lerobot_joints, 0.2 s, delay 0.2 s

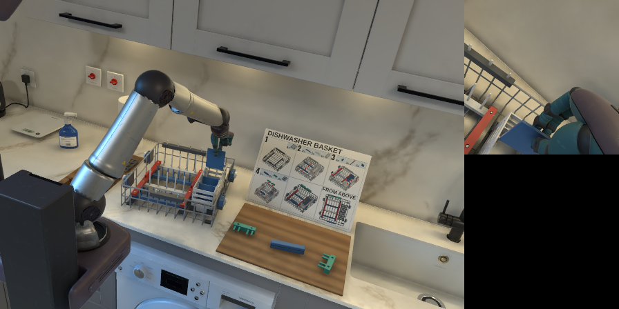R joints 31 35 14 84 25 28 -49, 654 -153 184, 7 1 -100, 99 13 7, 0, tips 15 41 124, 24 54 125, 5 54 125, -11 43 56, -22 42 51. Torso joints 784. Base. Camera -634 -571 900, 85 23 -47, 33 -94 13
{"j1.pos": 31.0, "j2.pos": 34.6, "j3.pos": 13.7, "j4.pos": 84.3, "j5.pos": 25.3, "j6.pos": 27.9, "j7.pos": -48.7, "grip.pos": 0, "thumb_x.pos": 14.6, "thumb_y.pos": 40.8, "thumb_z.pos": 123.6, "index_x.pos": 23.7, "index_y.pos": 53.7, "index_z.pos": 125.0, "middle_x.pos": 5.3, "middle_y.pos": 54.2, "middle_z.pos": 124.8, "ring_x.pos": -10.5, "ring_y.pos": 42.9, "ring_z.pos": 55.7, "little_x.pos": -21.8, "little_y.pos": 41.5, "little_z.pos": 51.0, "t1.pos": 784.3, "forward.pos": 0.0, "left.pos": 0.0, "turn_left.pos": 0.0}

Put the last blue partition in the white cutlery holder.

{"j1.pos": 31.7, "j2.pos": 35.4, "j3.pos": 14.6, "j4.pos": 85.2, "j5.pos": 25.9, "j6.pos": 26.0, "j7.pos": -49.8, "grip.pos": 0, "thumb_x.pos": 17.6, "thumb_y.pos": 65.0, "thumb_z.pos": 112.6, "index_x.pos": 20.6, "index_y.pos": 40.9, "index_z.pos": 119.4, "middle_x.pos": 5.0, "middle_y.pos": 41.7, "middle_z.pos": 118.3, "ring_x.pos": -10.7, "ring_y.pos": 43.2, "ring_z.pos": 55.3, "little_x.pos": -21.4, "little_y.pos": 41.5, "little_z.pos": 51.1, "t1.pos": 784.3, "forward.pos": 0.0, "left.pos": -0.1, "turn_left.pos": 0.0}
